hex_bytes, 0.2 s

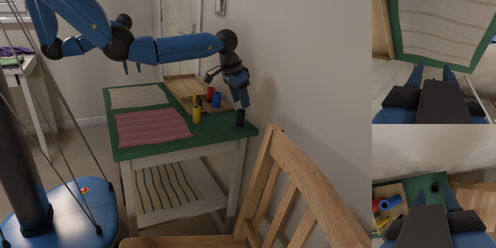R 202 350 815, 35 93 12, 33 -1 -94, 48. L -258 361 1198, 9 100 3, -95 9 -31, 50. Base. Camera 1251, 1 48 88, 100 -1 0

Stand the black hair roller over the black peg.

7B17F59478008008007D380080080080080080077D800800800
